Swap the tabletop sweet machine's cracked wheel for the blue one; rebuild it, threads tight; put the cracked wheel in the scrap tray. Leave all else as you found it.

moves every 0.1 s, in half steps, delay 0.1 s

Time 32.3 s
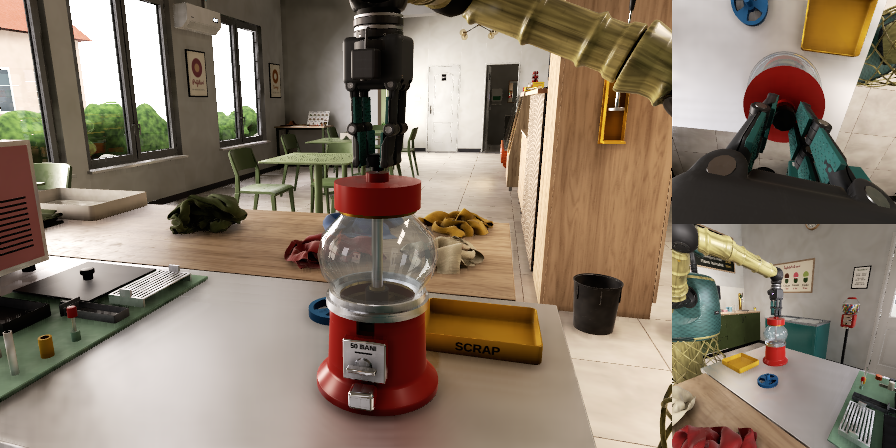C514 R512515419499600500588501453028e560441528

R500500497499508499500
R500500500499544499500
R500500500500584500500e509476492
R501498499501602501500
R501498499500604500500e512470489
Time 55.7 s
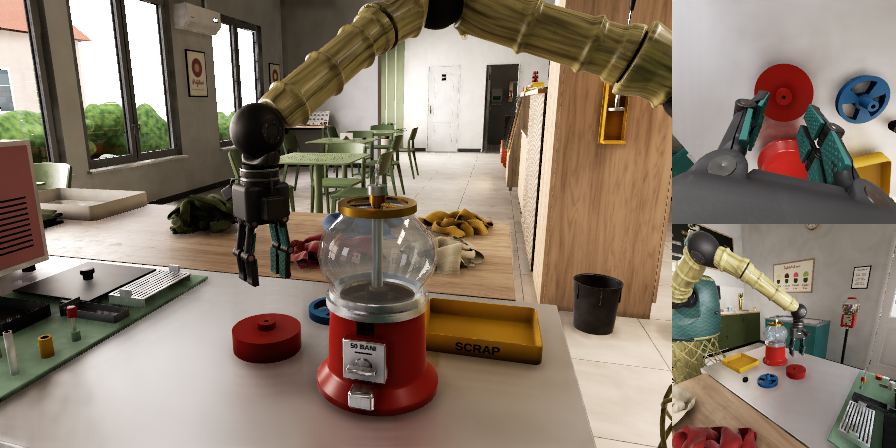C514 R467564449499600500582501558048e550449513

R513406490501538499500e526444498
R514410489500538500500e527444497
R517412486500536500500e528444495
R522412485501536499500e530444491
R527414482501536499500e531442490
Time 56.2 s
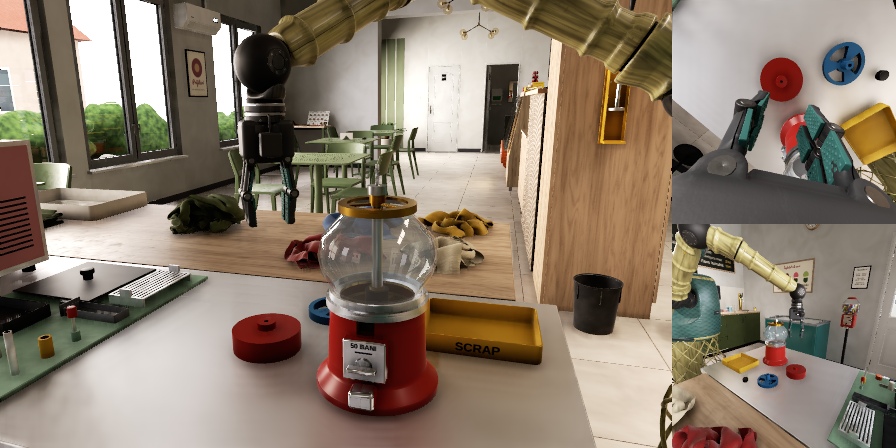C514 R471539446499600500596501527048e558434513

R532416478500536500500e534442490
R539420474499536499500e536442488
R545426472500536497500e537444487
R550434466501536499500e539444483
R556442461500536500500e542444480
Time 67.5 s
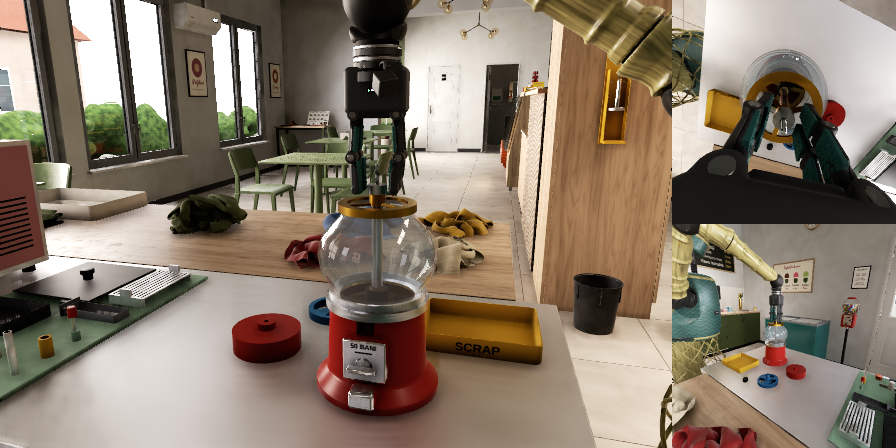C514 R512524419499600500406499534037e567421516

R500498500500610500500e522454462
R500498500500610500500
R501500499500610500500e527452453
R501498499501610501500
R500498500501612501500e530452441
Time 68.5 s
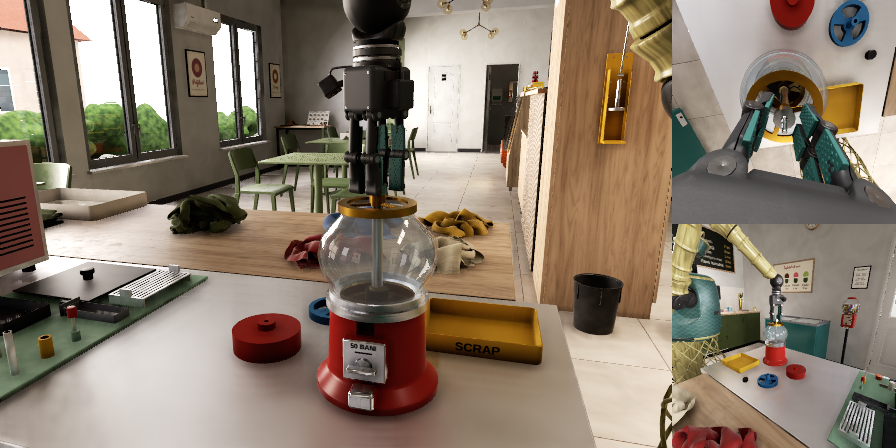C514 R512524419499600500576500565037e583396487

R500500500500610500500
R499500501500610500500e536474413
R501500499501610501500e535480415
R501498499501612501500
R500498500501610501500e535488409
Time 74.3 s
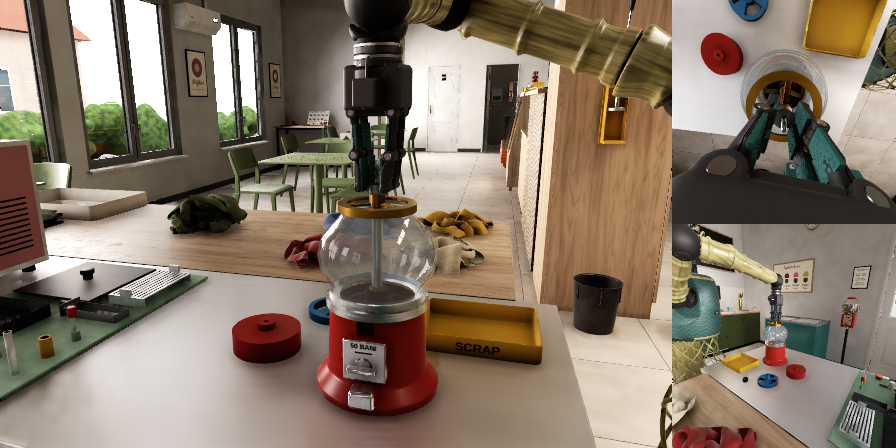C514 R512524419499600500590501456025e558448529

hold
R501500499500508500500
R500500500500544500500
R500500500500582500500e506482495
R501498499500600500500
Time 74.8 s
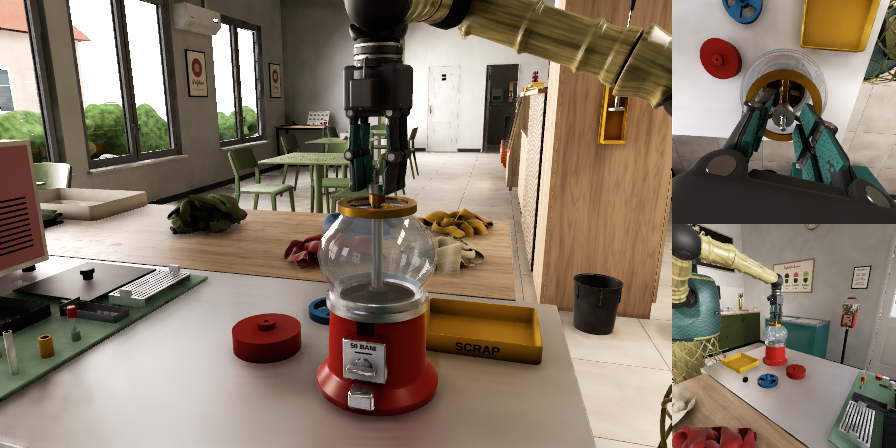C514 R512524419500600501582501443037e558447528

R501498499500604500500e509474492
R501498499499606501500
R500500500500606503500e510472490
R500498500500606500500
R501498499500606500500e509470486
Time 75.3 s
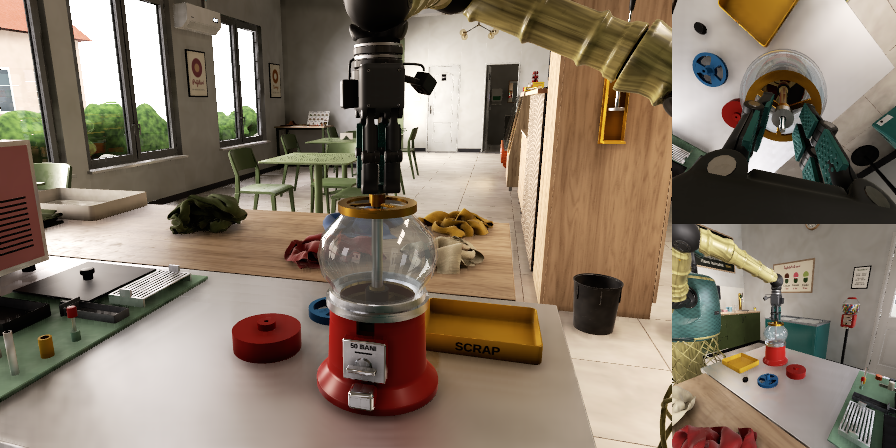C514 R512524419499600500500500400037e560440526

R501498499500606500500
R500500500500606500500e512464483
R500500500500606500500
R500500500501606501500e513464479
R501498499501608501500
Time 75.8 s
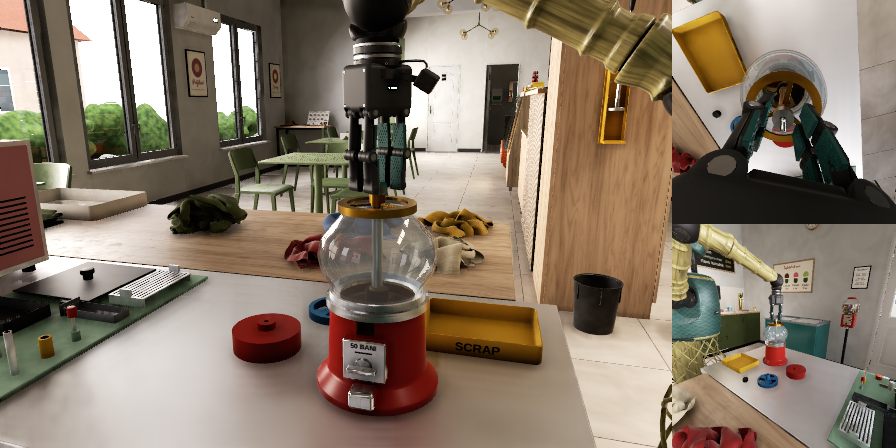C514 R512524419500600500416500446037e564430522

R501498499500608500500e516460474
R500498500500610500500
R500500500500610500500e519456468
R501498499500610500500
R501498499500610500500e522454460
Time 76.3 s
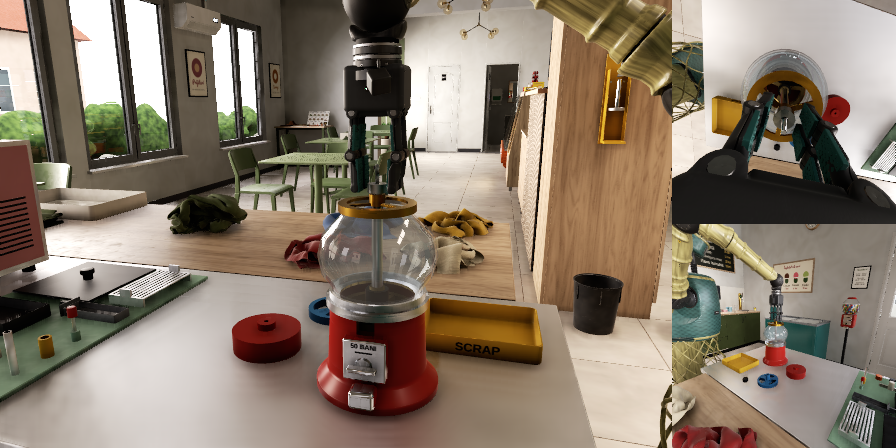C514 R512524419500600500410500544037e568419514

R501498499501612501500e525454457
R500500500501612501500
R500498500500610500500e528450446
R501498499500610500500
R501500499501610501500e530454436
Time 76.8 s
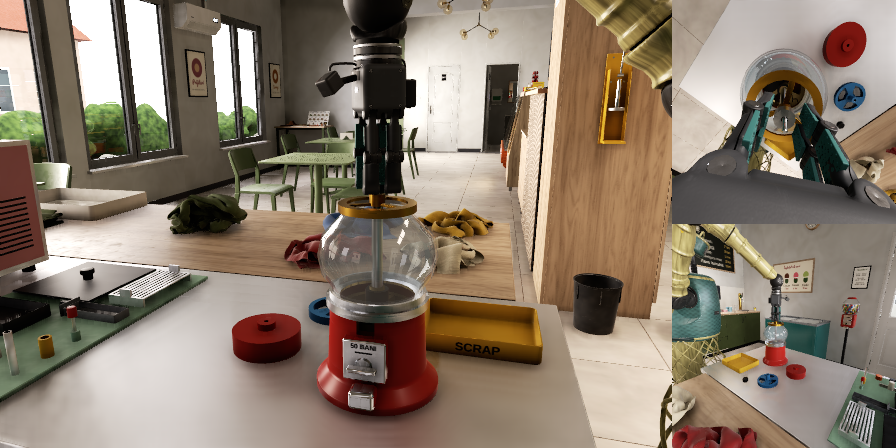C514 R512524419500600500493500600037e576406502

R500498500501610501500
R500498500500610500500
R500498500500612500500e536460422
R501498499501612501500
R500500500501610501500e535470418
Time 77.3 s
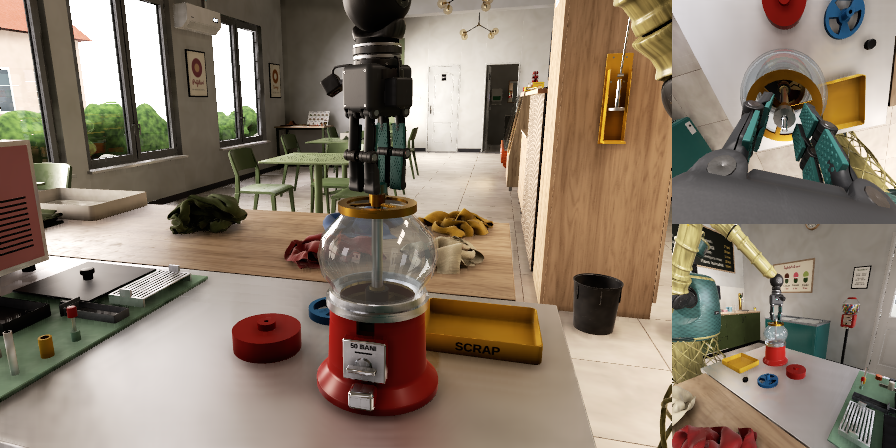C514 R512524419500600500582500557037e585394482

R500500500500610500500
R500500500500610500500
R500498500501610501500e537484411
R500498497501610501500
R501500499500590500500
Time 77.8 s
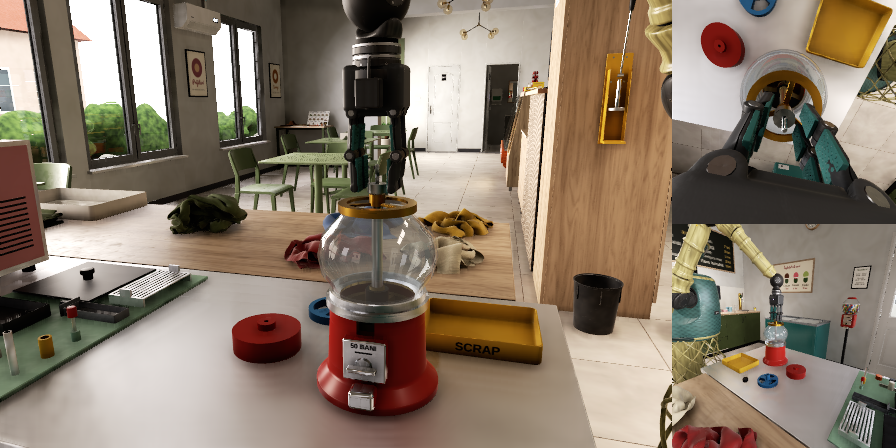C514 R512524419500600500590500457037e594387459

R500500500500544500500
R499500501501512501500
R500500503
R503500500500498500500
R501498499500498500475
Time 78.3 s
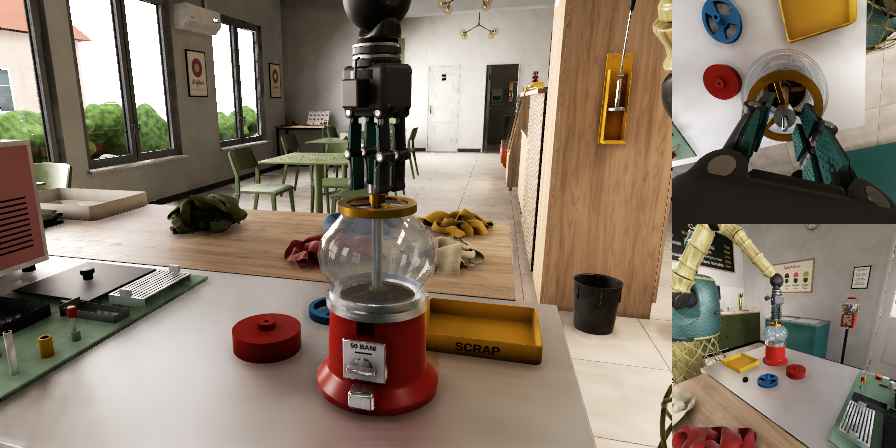C514 R512524419499600501565501424037e598387448

hold
R500500500
hold
R500500497500478500500e491500525
R501500499500436500500
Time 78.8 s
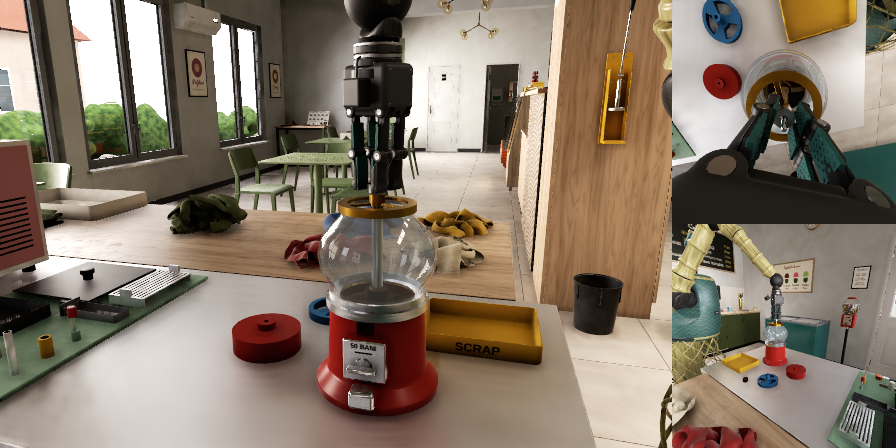C514 R512524419499600501566501425023e598387448

R501500499499402499500
R501500499499388499500e462514599
R501500499499386499500
R501500499497388497500e459526599
R501500499497390497500e458532598
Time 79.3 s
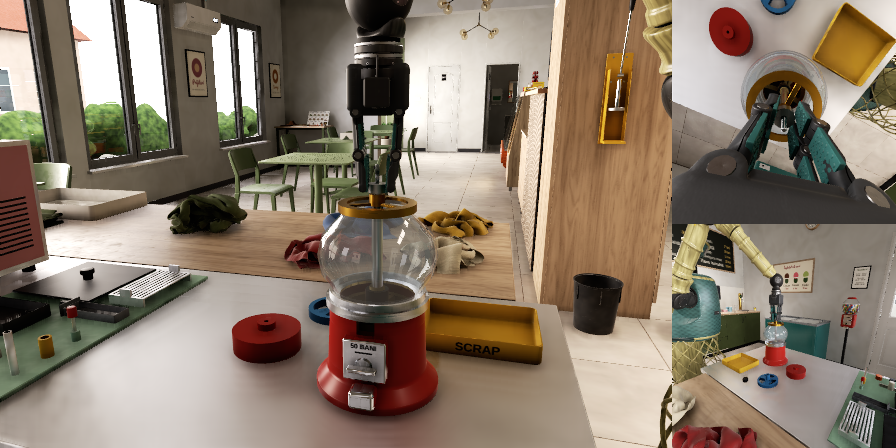C514 R512524419499600501600501499023e591389468

R500500497499388499500
R500500497499388499500e458542589
R500500497500388497500
R501500499500388497500e461550581
R501500499499388499500
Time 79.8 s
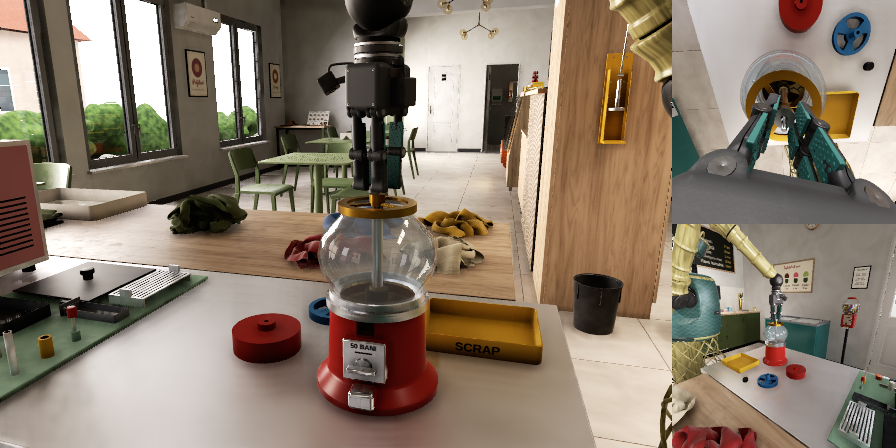C514 R512523419499600501552500586023e581398491

R501500499499390499500e464554570
R501500499499390499500
R501500499500388497500e467556558
R501500499500388497500
R501500499499390499500
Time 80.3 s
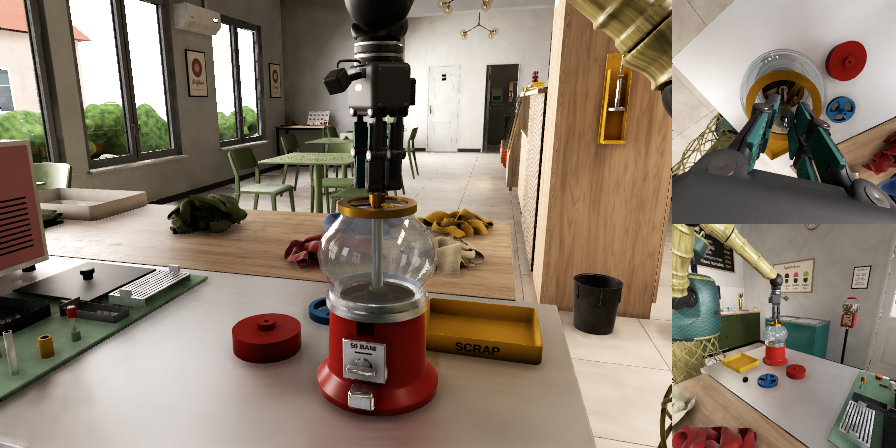C514 R512523419499600501452499588023e572411508

R501500499499390499500e475552543
R501500499499390499500
R501500499499388499500e478550535
R501500499500390497500
R501500499500392497500e482546525
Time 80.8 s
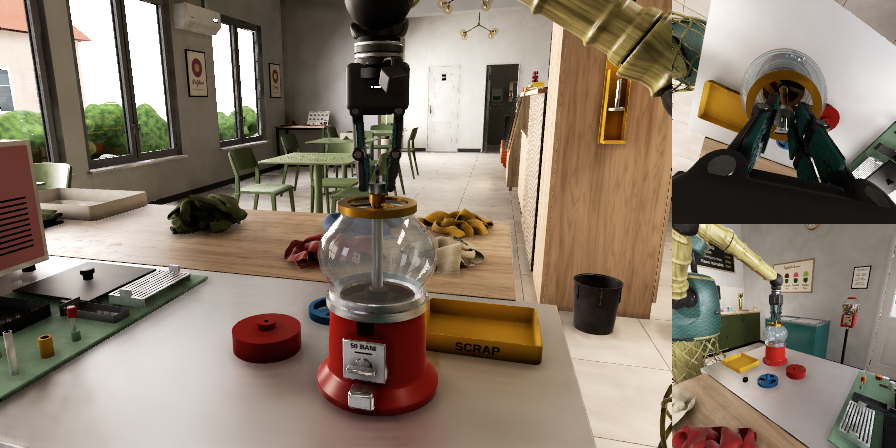C514 R512523419499600501400499503023e566424519

R501500499500394497500
R501500499499394499500e484542521
R501500499499394499500
R501500499500394497500e485538517
R501500499501394499500
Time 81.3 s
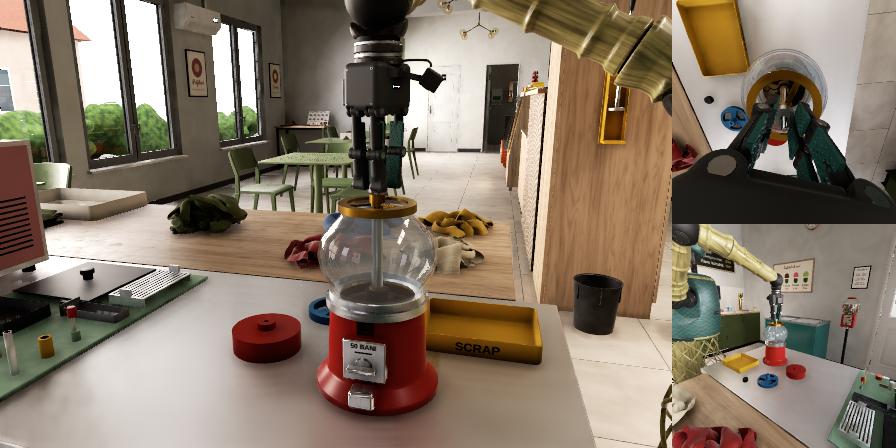C514 R512523419499600500444500417023e562434524

R501500499500394500500e488536514
R501500499499394499500
R501500499500394497500e488532511
R501500499500394500500
R501500499500394500500e491528508
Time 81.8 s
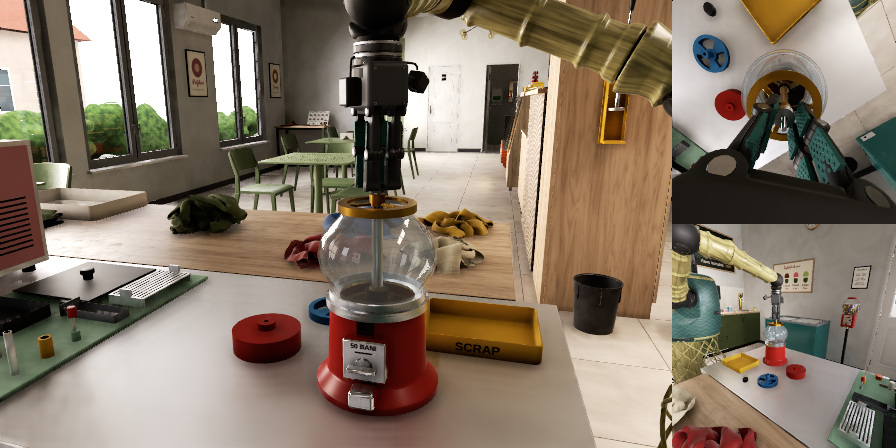C514 R512523419500600500538501408023e559443528

R501500499500396500500
R501500499500430500500
R501500499500472500500
hold
hold
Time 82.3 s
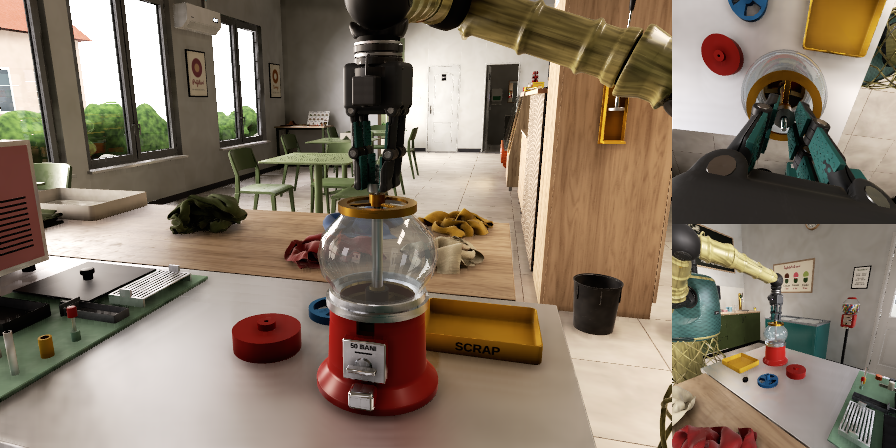C514 R512523419499600500589501455023e558448529

R501500499500500500514
hold
hold
R500500500500508500500e497506500
R500500500500544500500e500496497
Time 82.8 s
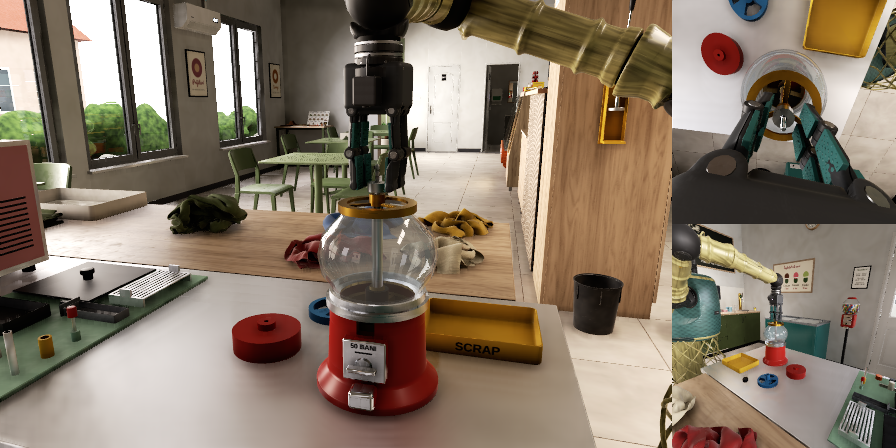C514 R513523419499600500589501455037e558448529

R500500500500584500500
R501498499500602500500e509474492
R502498496500604500500
R501498499500606500500e507474490
R500498500500606500500
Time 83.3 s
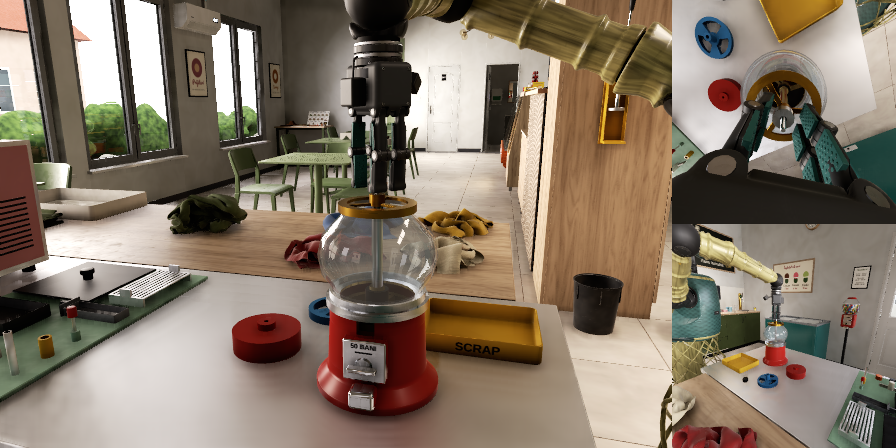C514 R513523419500600500538500408037e559443528

R500500500500606500500e510470490
R501500499501606501500
R501498499501606501500e512468486
R501498499500604500500
R500500500500606500500e513468485
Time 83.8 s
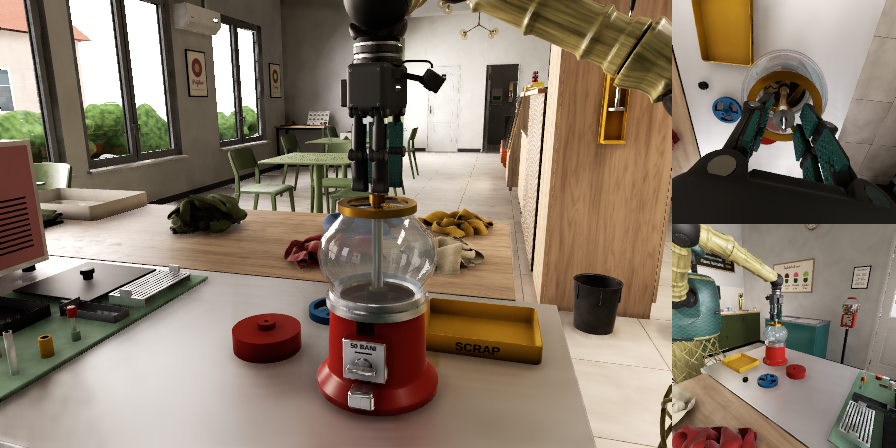C514 R513523419500600500443500418037e562435524

R499498499501606501500
R501498499501606501500e515462478
R501498499501608501500
R500500500500610500500e518458475
R500500500499612501500
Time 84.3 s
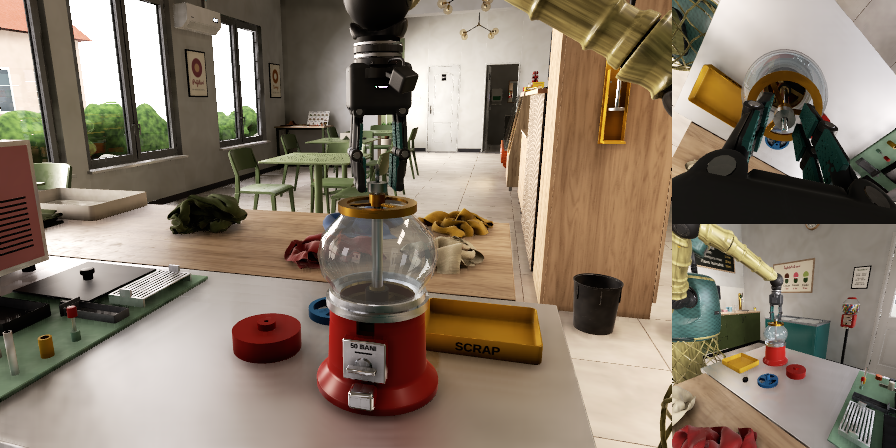C514 R513523419500600501400500503037e566425518

R500500500500612500500e521454467
R501498499501610501500e521456464
R500498497501610501500
R501498499500610500500
R500498500500610500500e528452448
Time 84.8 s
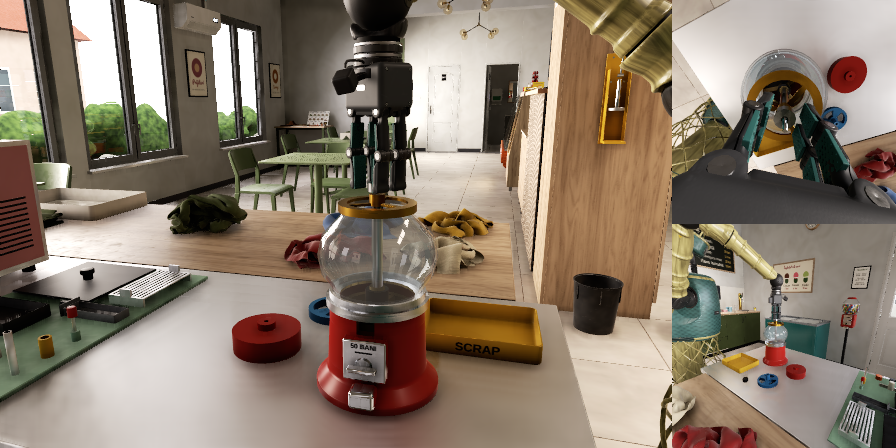C514 R512524419500600500453499588037e572412509

R500498500501610501500
R500500500500610500500e530454439
R501498499500612500500e532456437
R501498499501610501500
R500498500501610501500e535458423
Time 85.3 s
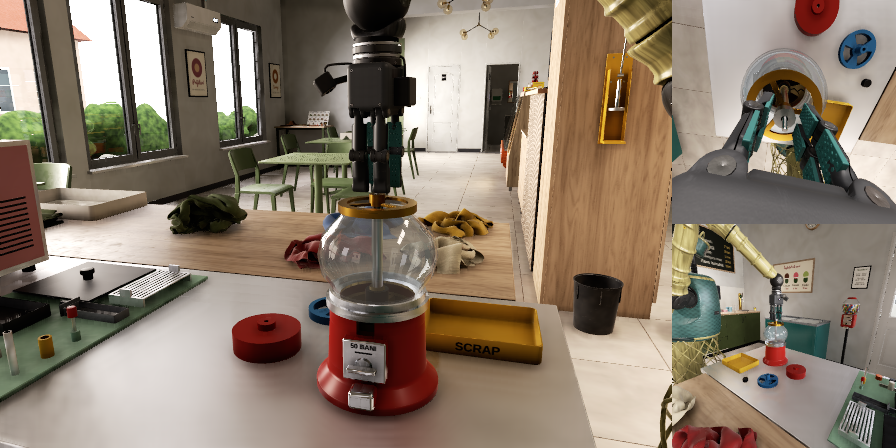C514 R512523419500600500552500585037e580399493

R501498499500610500500
R500500500500612500500e533468419
R500500500501612501500
R501500499501610501500e535478412
R500498497501608501500
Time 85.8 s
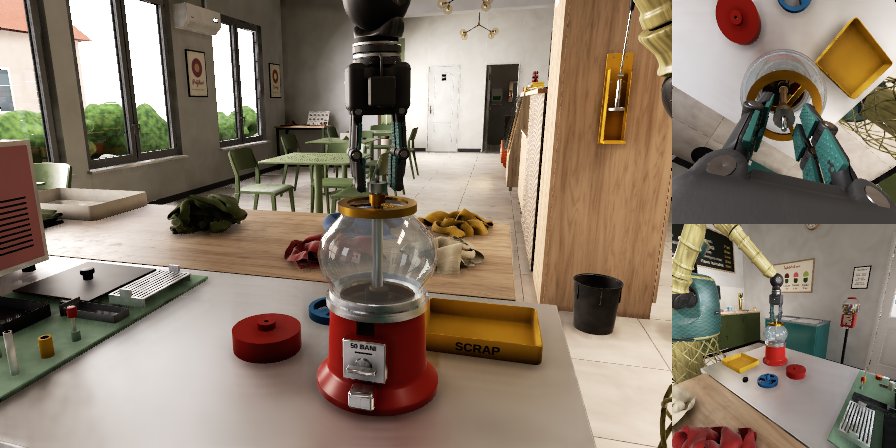C514 R512523419500600500600500497037e590389470

R500500500500610500500e534488410
R499500501500590500500
R500498500501546501500
hold
hold
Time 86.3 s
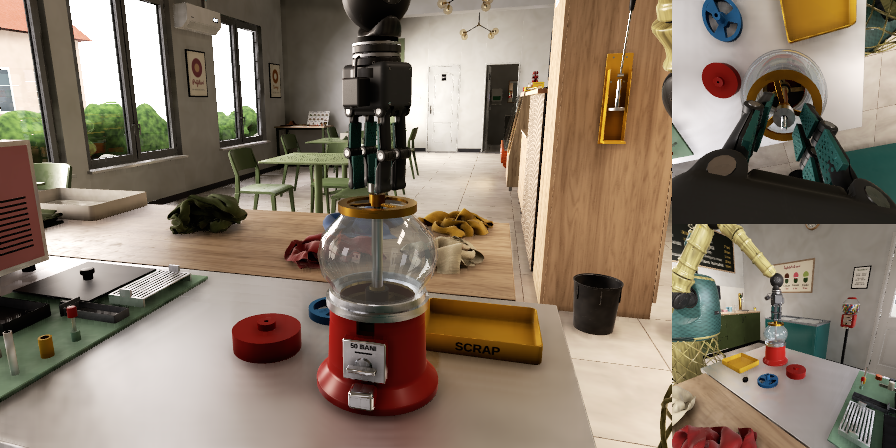C514 R512523419500600500566501425037e598387451

hold
R500502500500500500475
hold
hold
hold
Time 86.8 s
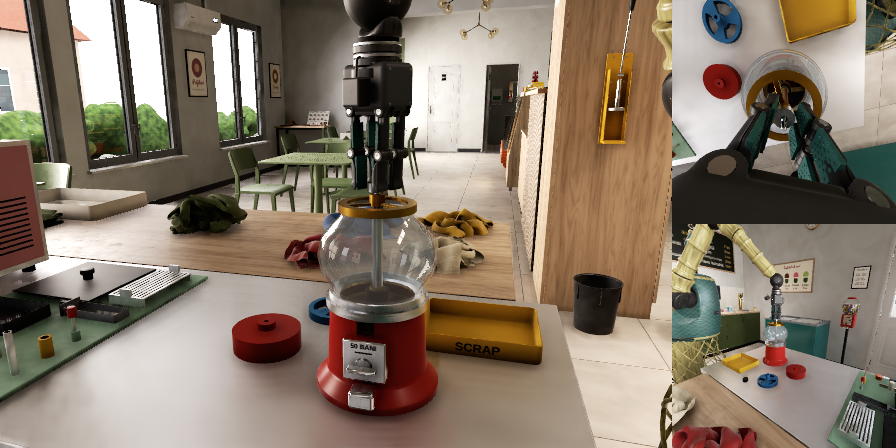C514 R512523419500600501565501424024e598387450

R500498497500478500500
R501498499500434500500e478504562
R501498499499402499500
R500498500499390499500e463514598
R501498499499388499500
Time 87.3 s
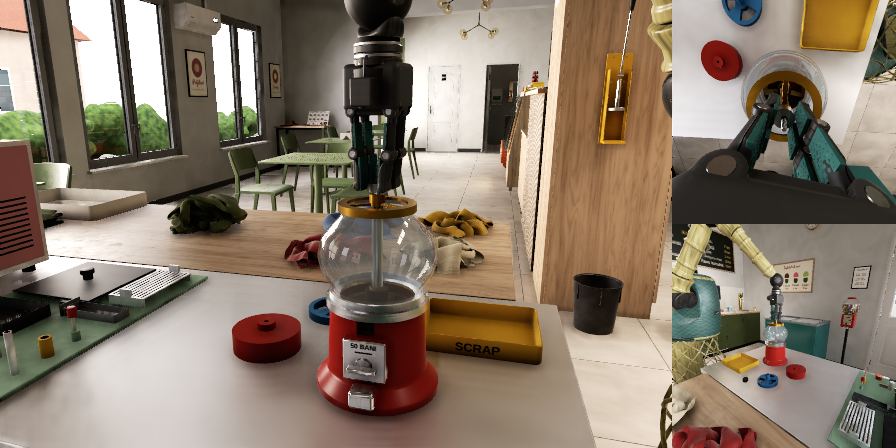C514 R512523419499600501591501458023e594387460

R501498499499388499500e460526598
R501498499497388497500
R501498499497390497500e459540594
R501498499499390499500
R500496497499390499500e462546582
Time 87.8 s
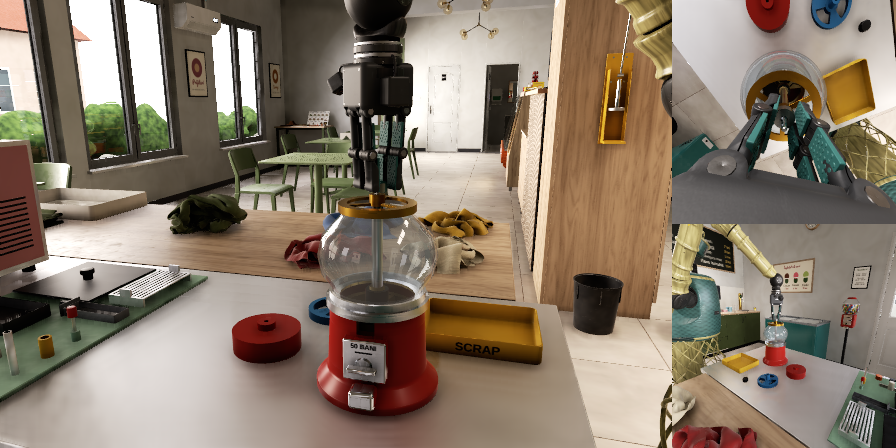C514 R512523419499600501582500557023e584394484

R500496497500390497500
R501496499499388499500e464552573
R501496499499388499500
R501496499499388499500e467554561
R501496499499390499500
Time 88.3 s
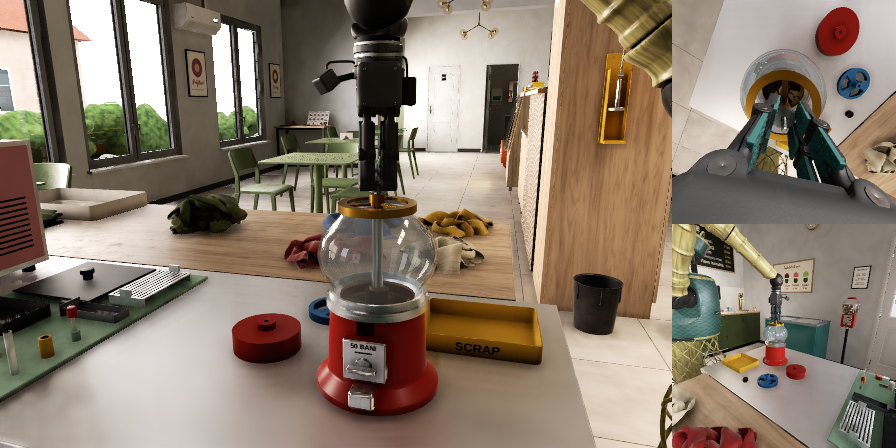C514 R512523419499600501492499600023e575406503

R501496499499390499500e473554550
R501496499499388499500
R501496499499388499500e478552540
R501494499500390500500
R501494499500390500500e481546532
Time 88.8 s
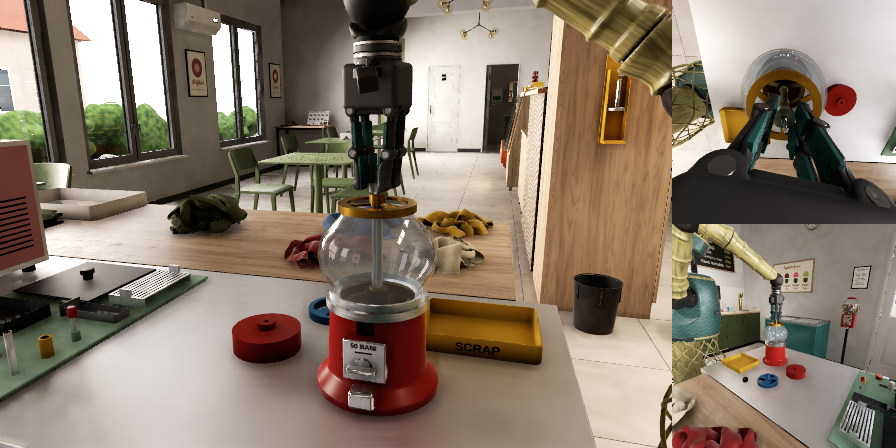C514 R512523419500600500410499543022e568420516

R501494499499390499500
R501494499499392499500e482542525
R501494499500394500500
R501494499500394500500e485538519
R501494499500394500500
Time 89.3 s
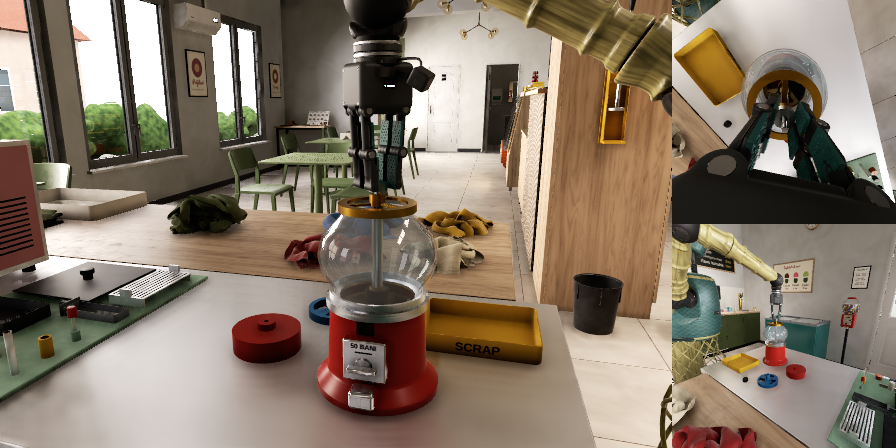C514 R512523419499600500416500446022e563431523

R501494499499394499500e488536517
R501494499499394499500
R501494499500394500500e490532512
R501500499501396499500
R501500499501394499500e490530510
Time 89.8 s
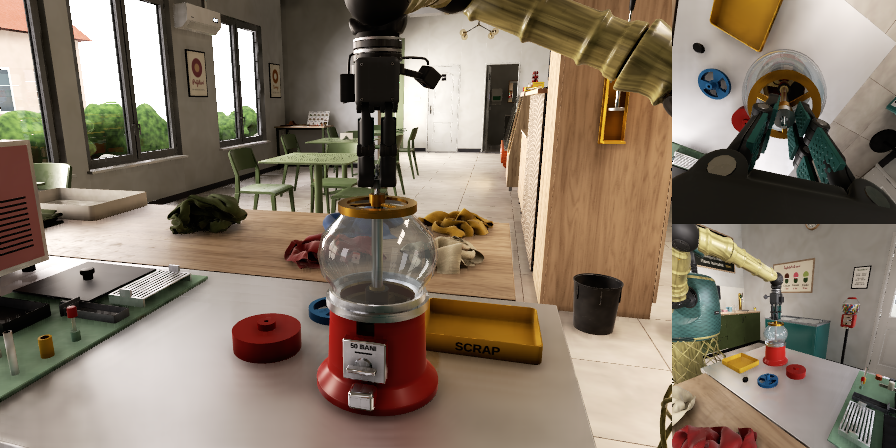C514 R512522419499600500500500400022e560441527

R501500499500394500500
R501500501500394500500e491532511
R500500500500398500500
R500500497500430500500
R501500499
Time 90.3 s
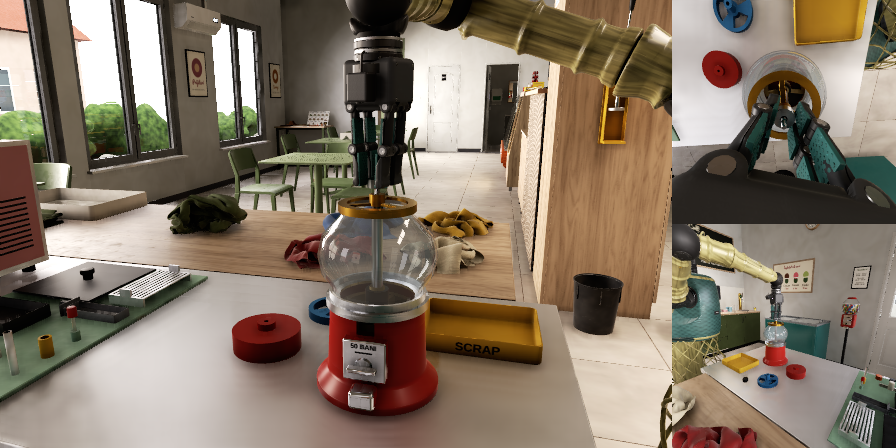C514 R512522420499600500583501444022e558448530

hold
R501498499500500500500
hold
R500498500
R500488500
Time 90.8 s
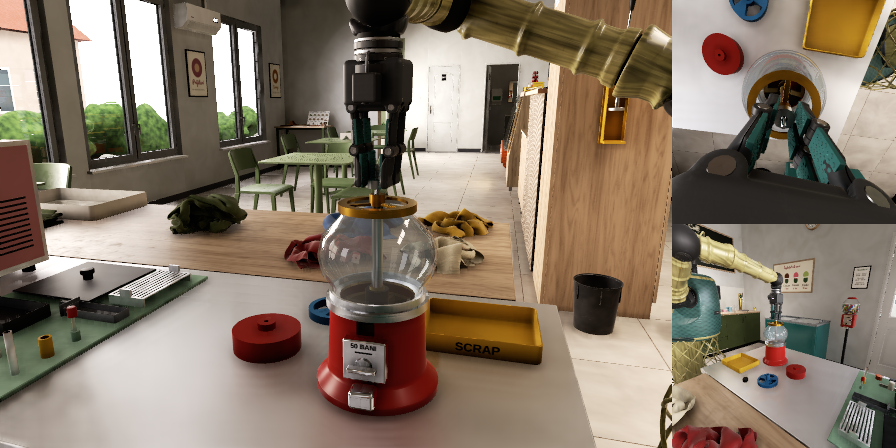C514 R512522419499600500589501455022e558449530

R501472499
R501450499e507484499
R501430499e510478499
R494434503e506490500
R486450505e494514503
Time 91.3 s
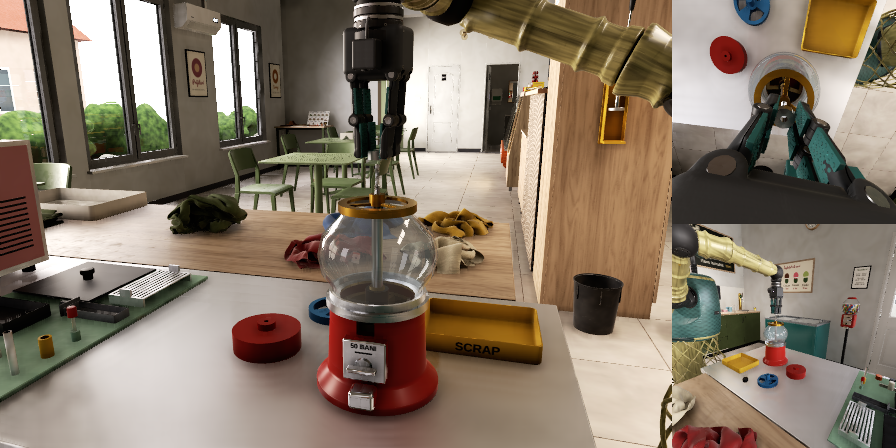C514 R512510419499600500589501455022e559445530

R468486513501504499500e484542507
R447518523501508499500e477564508
R433546531500516500500e480564508
R424560533500526500500e486546505
R427566533500532500500e489532500
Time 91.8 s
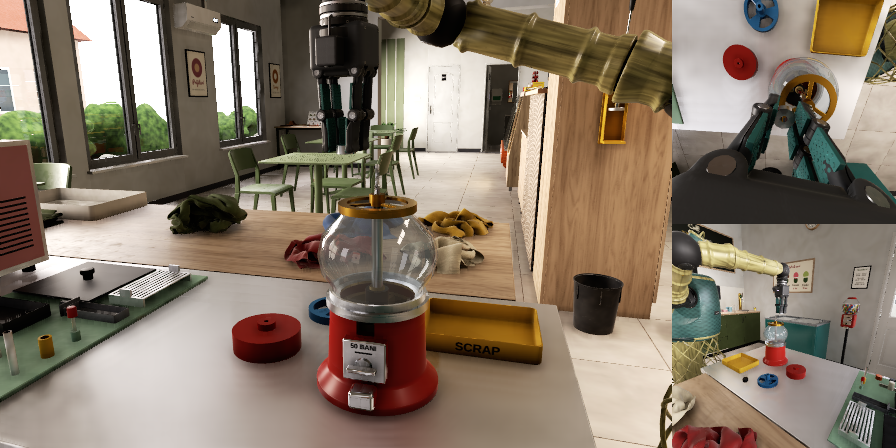C514 R500512425500600500585500447022e556456532

R430570531500536503500e490528498
R431570529500538503500e489532497
R430570531500538503500e487530493
R431570532500538503500e487532493
R433570531500540503500e486530488
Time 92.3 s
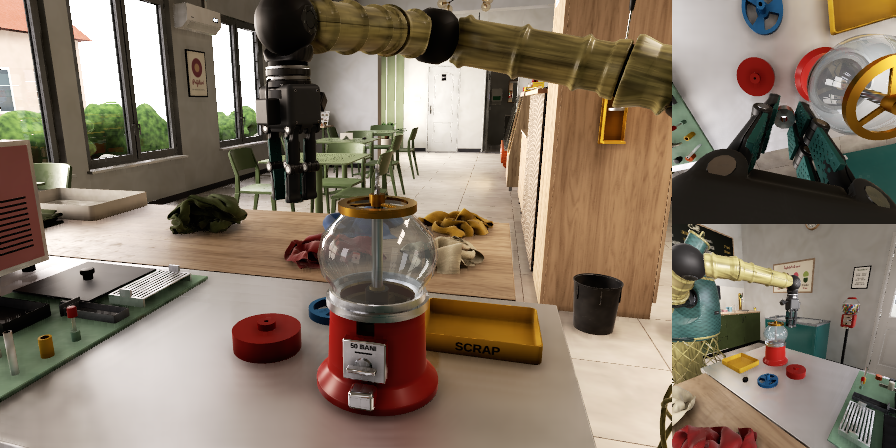C514 R480531434500600500562500422022e552465530

R433572531501540501500e485532484
R431572529501540501500e484534480
R434574529500538503500e482534478
R436574528500538503500e482534475
R436572528500538503500e482540475
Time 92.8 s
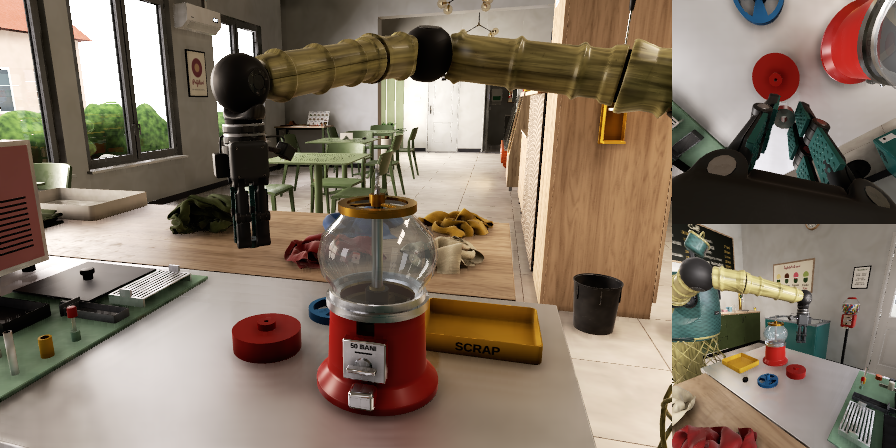C514 R462551442501600500531500405022e548474526

R438576528500540503500e481540471
R437578526500540503500e483540467
R440580527501538501500e481550463
R441584525501532501500e483552458
R446590524501526504500e481554457
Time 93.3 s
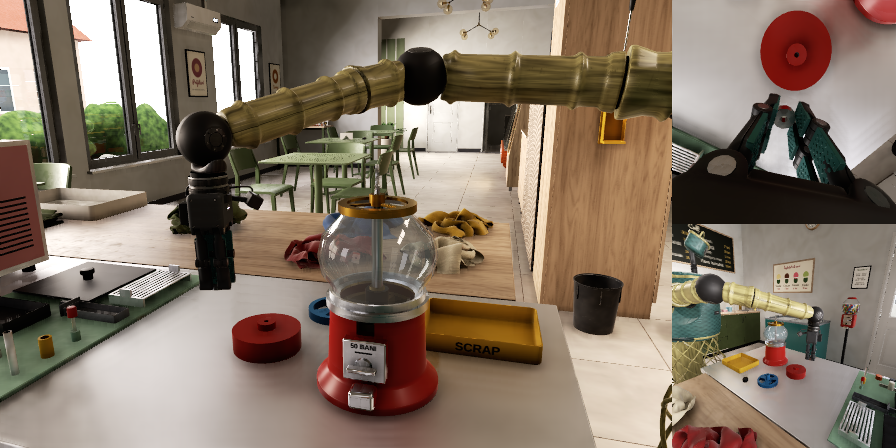C514 R445572450501600500495500400022e543486517

R458590517501518504500
R471584510500512503500
R487568504
R496546501e497532491
R501528499
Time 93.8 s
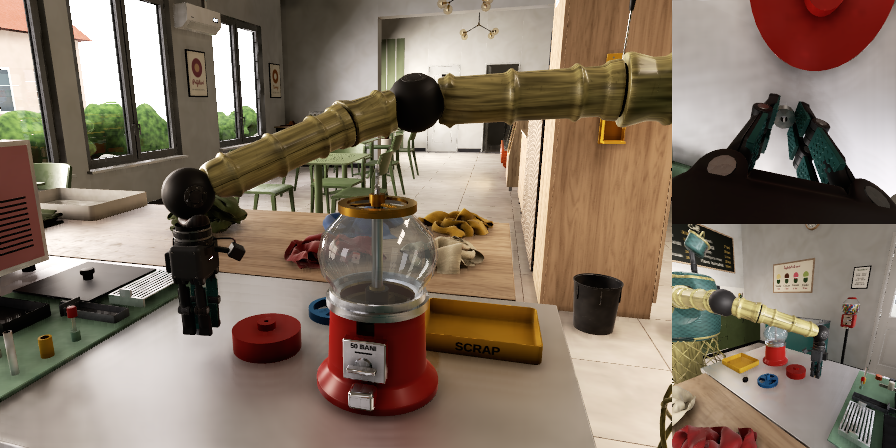C514 R437593454500600500483500401022e539500506

R501516499
R499506499
hold
hold
hold
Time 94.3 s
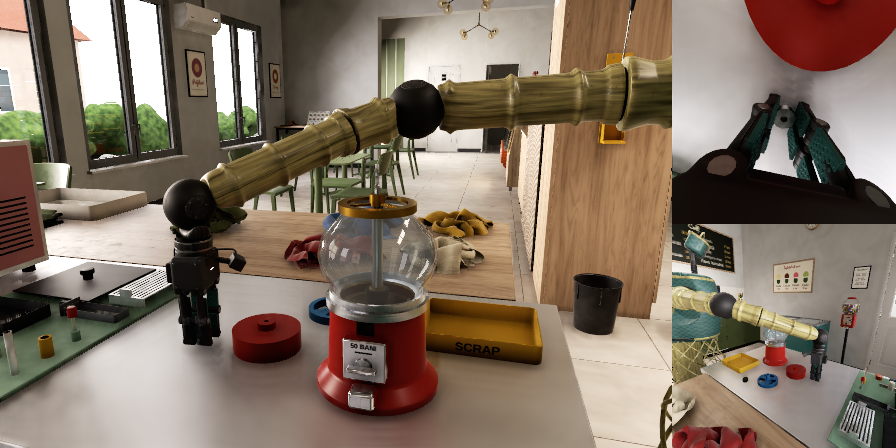C514 R437597454500600500483500401022e539503506

hold
R501504499
R501508499
R501510499
R500498500
hold
